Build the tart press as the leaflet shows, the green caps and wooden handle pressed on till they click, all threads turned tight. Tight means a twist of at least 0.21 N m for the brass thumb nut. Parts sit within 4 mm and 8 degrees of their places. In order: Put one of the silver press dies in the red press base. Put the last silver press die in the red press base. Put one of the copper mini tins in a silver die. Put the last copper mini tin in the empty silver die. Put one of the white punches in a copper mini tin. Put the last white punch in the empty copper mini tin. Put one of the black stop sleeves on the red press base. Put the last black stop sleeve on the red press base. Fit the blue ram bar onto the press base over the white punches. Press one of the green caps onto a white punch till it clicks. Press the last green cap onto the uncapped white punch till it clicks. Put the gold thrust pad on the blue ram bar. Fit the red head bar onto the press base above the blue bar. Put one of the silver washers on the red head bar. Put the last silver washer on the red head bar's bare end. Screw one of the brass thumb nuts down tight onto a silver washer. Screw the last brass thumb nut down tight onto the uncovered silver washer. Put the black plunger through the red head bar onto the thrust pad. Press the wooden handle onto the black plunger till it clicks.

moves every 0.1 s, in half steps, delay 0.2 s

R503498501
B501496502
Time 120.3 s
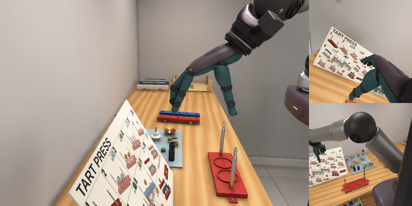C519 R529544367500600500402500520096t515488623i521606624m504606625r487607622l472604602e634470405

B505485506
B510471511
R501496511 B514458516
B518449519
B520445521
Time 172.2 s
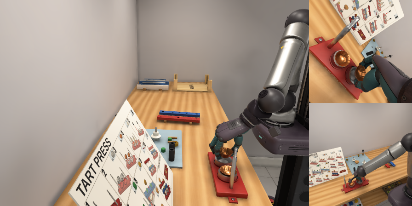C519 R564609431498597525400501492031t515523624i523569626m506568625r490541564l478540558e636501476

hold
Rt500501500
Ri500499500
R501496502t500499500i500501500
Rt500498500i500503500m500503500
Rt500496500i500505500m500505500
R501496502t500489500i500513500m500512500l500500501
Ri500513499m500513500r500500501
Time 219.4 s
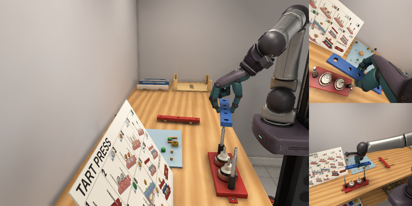C519 R562568430500600501402500521026t514525624i523566625m506566625r490543556l478542551e642496497

R507554475
R504540490
R504522498t502526492i499487496
Rt502525492m499488495
Rt502524492
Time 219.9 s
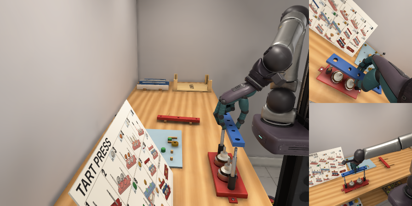C519 R563578422500600501400500510027t515525624i523566626m507566625r490543556l478542551e638497491

Rt502524493i498488496
Rt502523493
hold
Rt503525492
R501500502498500501500t503527492i499487496m500487495
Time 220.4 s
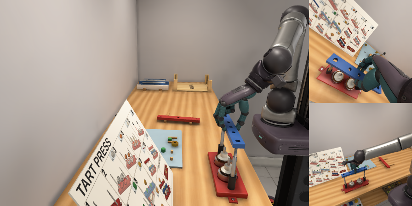C519 R563579422500600501400500510027t514524624i523566625m506566625r490543556l478542551e638497491

R499504503496500500500
R499508503
R500510504
R501512502498500501500t503526492
R501512502t503525492m499488495
R501512502
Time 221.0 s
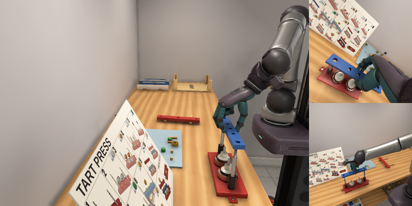C519 R563581422500600499400500510027t514525624i524566625m507566625r490543556l478542551e638497491

R501512502t503524493i498488497
R503512501
R503512501
R503512503t502523493m499489495
R502512504t502522494i498489497m499489496
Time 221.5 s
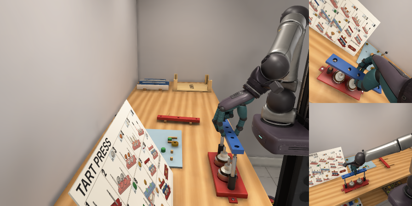C519 R563583422500600498400500510027t515524624i524566626m507566625r490543556l478542551e638497491

R502512504t502521494m499490496
R501512502
R501512502
R501514502
R501514502t503523493i498488496m499489495
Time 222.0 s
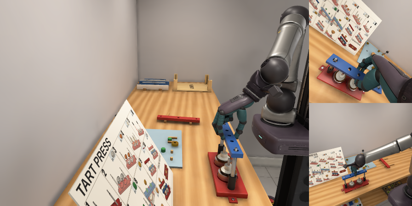C519 R563587422500600498400500510027t515524624i524566626m507566625r490543556l478542551e637498489

R501512502
R503512501
R503512501t503527491i498487496m499488495
R501512502t503529490i498486495m499487494
R501512502i498485495
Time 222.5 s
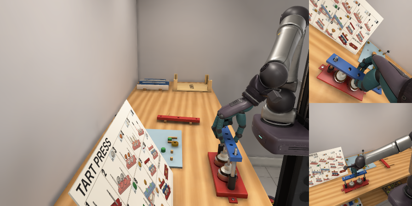C519 R563590422500600498400500510027t515524624i523566626m506566625r490543556l478542551e636498488

R502512504t503529490m500486494
R502512504t503530489
R501512502t503529490
R501512502
R503514501t503528491i499486496m499487495
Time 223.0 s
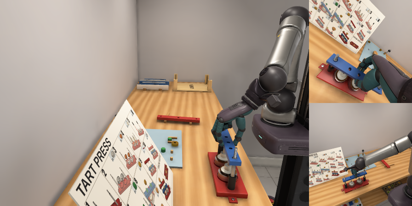C519 R563593422500600498400500510026t515525624i523566625m506566625r490543556l478542551e636498487

R503512501t503526492i499487496m499488496
R503512501t502525492
R501512502t502523493i498488496m500489495
R501512502t502522494i498489497m500489496
R501512502t502521494m500490496
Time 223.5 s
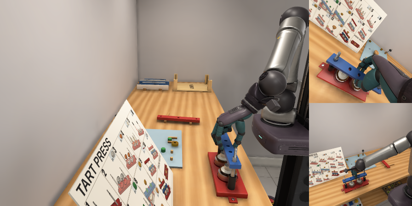C519 R563596422500600498400500510027t515525624i524566626m506566626r490543556l478542551e635499486

R501512502t502520494
R502512504
R501512502t502525492i499487496m500488495
R501512502t503529490i499485495m499486494
R503512501t503531489i498484495m499485494
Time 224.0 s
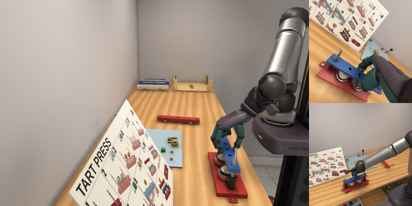C519 R563599422500600499400500510027t515524624i523566626m506566625r490543556l478542551e634499484

R503512501
R501512502
R501514502
R501514502t503528491i498485495m500486494
R503512503t502526492i499487496m500487495
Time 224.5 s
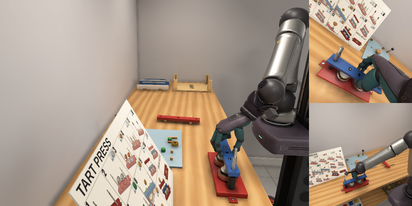C519 R563602422500600498400500510026t514525624i523566626m506566625r490543556l478542551e633500482

R503508501t502524493m500488495
Rt502522494i499489497m499489496
R501500502t502521494m499490496
Rt502520495i498490497
Rt502523494i498489497m499489496
Rt503527492i498487496m499488495
Rt501515496i499493498m500493497
Rt500501500i500499500m500499500
R501496502t500498500i500502500m500502500
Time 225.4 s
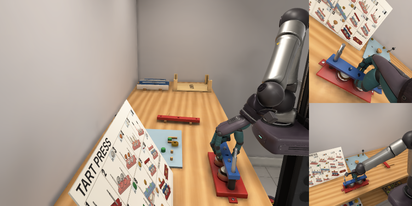C519 R563604422500600498400500510027t514524624i524566626m506566625r490543556l478542551e633500481

R501494502t500496500i500504500m500504500
R501484502t500494500i500509500m500508500r500499502l500499501
R497468503r500498504l500498503
R487452512t501499500i500504500r500499503l501498506
R468444528503502501500m500501500r500499506l500500504
R443450547506504500500l500500502
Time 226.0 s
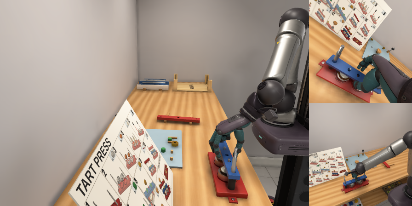C519 R563601422500600498400500510043t514517625i524575626m506574625r490541559l478540553e634499483

R418472564508506499500t500501500r500500504l500500502
R401494579508506499500t500501500r500500502
R393512587508508499500r500500502
R391522592508508499500l501500501
R394526595508508499500r500500501e452516478
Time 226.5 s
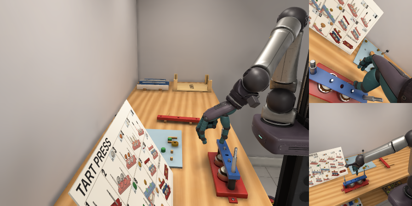C519 R548595433500600503401500513041t515519625i524575626m506575625r490541564l478540558e630500485

R401528601508508499500
R407528607508508499500l500499501
R422526616508508499500
R441526621508506499500
R462530619507506501500
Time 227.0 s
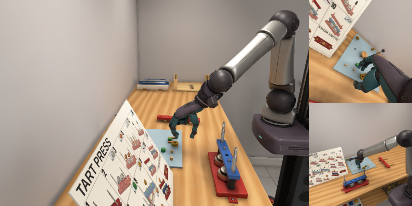C519 R527600453502600509402501518041t515519625i524575626m506575625r490540566l479539559e620503482

R480534603507504501500
R490540582504504500500
R496542554
R498534531
R499520513
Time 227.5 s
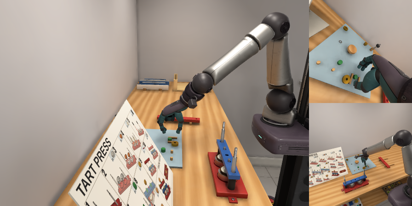C519 R520607473503599513402500522041t515519625i524575626m506575625r490540566l478539559e616504484

hold
hold
R503500501
hold
R503500503t500505500i500494500m500495500
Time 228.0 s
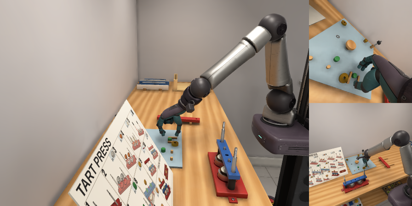C519 R520611477503599513402500522041t515519625i524575626m506575625r490540566l478539559e614505483

R503510501t500512500i500487500m500488500
R503524501t500512500i500486500m500488500
R502532499t500512500i500493500m500488500
R501530502t500504500i500494500m500494500
R501520502t500504500m500496500
R503510501t500503499i499496499m500498499
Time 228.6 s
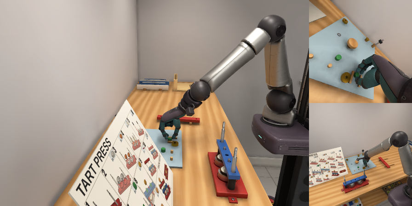C519 R520616477503599513403500522012t515534625i524561626m507559626r490540566l478539559e612506481

Rt501509497i499496498m500497498r500500498l501501498
Rt501510496i499496498m500496498r500500497
R503504501l501500497
Rt501508498r500500497l500500498
R506494498r500500497l500500498
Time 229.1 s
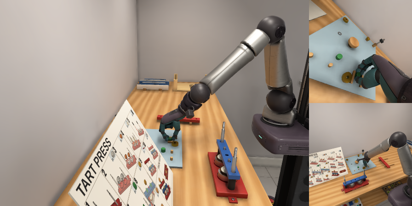C519 R520617477503599513403500522010t515534624i524559625m507558625r490540563l479540557e611507480

R509474490r500500497l500500498
R521454472500498500500
R537440448t500507498m500498499r500501497l500501498
R555440424500496500500t500501500m500499500l500501498
R568446403500494500500t500501500i500499500
R566454406500494500500t499496501i500502501m500502501r500499508l500499506
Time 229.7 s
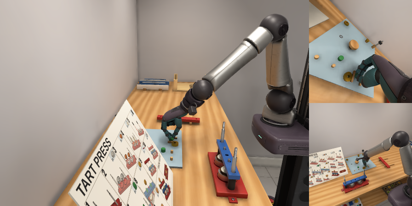C519 R522611473503599513402500522000t516540622i523555624m506555624r490541559l479540554e616505482

R547470435t500501500i500500501m499500500r500499507l501499505
Rt499496502i500502501m500502501l500500504
Rr500500502l500500502
hold
Ri500501500m500501500
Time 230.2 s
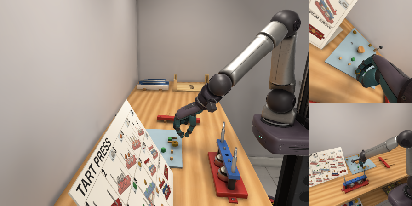C519 R533603457502599514402500519002t515539623i523556625m506556624r490540565l479540558e624502482

R499490507t500488500i500513500m500513500
R493474516498500501500t500478500i500522500m500522501
R480474536494502502500
R466486559488504503500m500511500
R454508577484504504500
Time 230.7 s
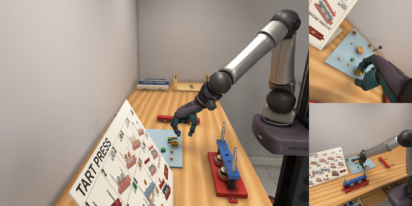C519 R532601458502599513402500519037t515521625i523573626m507573626r490540566l478539559e625501483

R449524586484504502500
R453538580484504504500
R460544566488504503500
R474546547491502504500
R485542528494502502500
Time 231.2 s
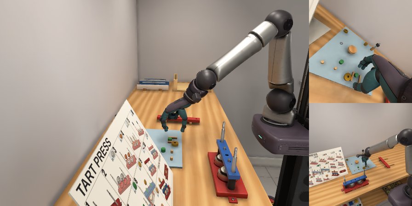C519 R522605474501600502402500522051t515514625i523579626m507580625r490540566l478539559e619502487

R495532515
hold
R502506504
hold
hold
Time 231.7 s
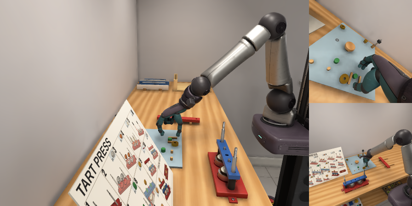C519 R520611477500600500403500522051t515514625i523579626m507580625r490540566l478539559e615504486

R501514502t500509500i500493500m500493500
R503526501t500514500i500488500m500488500
R503534503t500513500i500488500m500488500
R503530503t500512500i500487500m500487500
R503520501t500506500i500493500m500493500
Rt501505498i500497499m500497499r500500499l501500499
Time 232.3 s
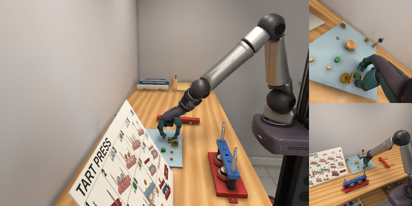C519 R520615477500600500403500522028t515526625i523568626m507569626r490540566l478539559e613505484

Rt500505500i500495500m500495500r499500500l501500500
Rt500503499i500497499m500498499
Rt500505499i500496499m500497499r500501498l500500499
Rt501506498r500500497l500500497
R503490501t501508498i499496499m500497499
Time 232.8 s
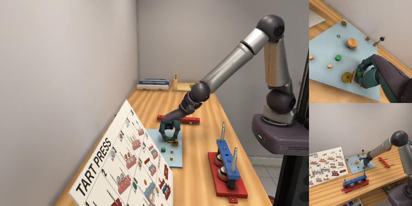C519 R520618477500600500403500522013t515533625i524560626m507560626r490540566l479539559e612506483

R503472501r500500497l500500498
R508450493m499496499r500500497l501501498
R516432481500498500500l501501498
R531428459r500501498l500501498
R548430433500496500500t501508498i500495499m500497499r500501498l500500498
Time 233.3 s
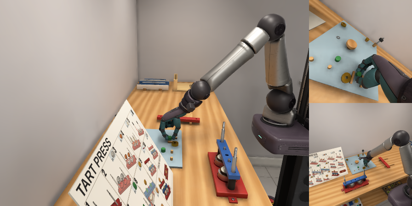C519 R520613476500600500403500522011t515534624i524560625m506560625r490540561l479540555e616504486

R561440412500494500500r500501498l500501498
R571450398500494500500r500501498
R575458392500494500500
R578464388500494500500r500501499l500500499
R578466388499494498500t502508498
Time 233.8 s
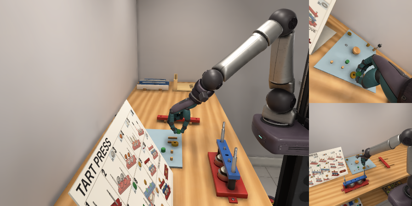C519 R529601463500600500402500520011t515534624i525560626m506560625r490541558l478541552e626500487

R578466388499494498500r500501499
R576466389499492498500t502509497i498494498
R578466390500492500500m500496499
R577466391500492500500
R574470394500494500500
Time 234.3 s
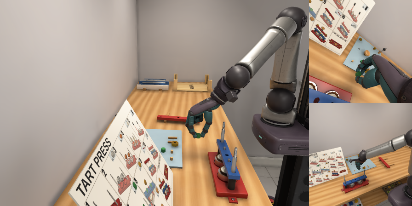C519 R546594437500600500401500515010t515535624i524560626m506560625r490542557l478541552e633499486

R568478401500494500500
R560490415
R549506435500496500500
R532518457
R518522475
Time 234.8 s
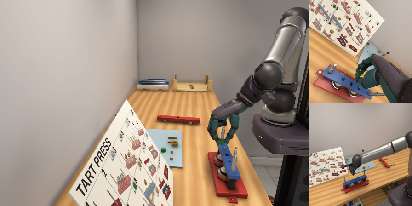C519 R560589417500600501401500511010t515534624i524560626m506559625r490542557l478541552e634500482

hold
hold
R503502501
hold
hold
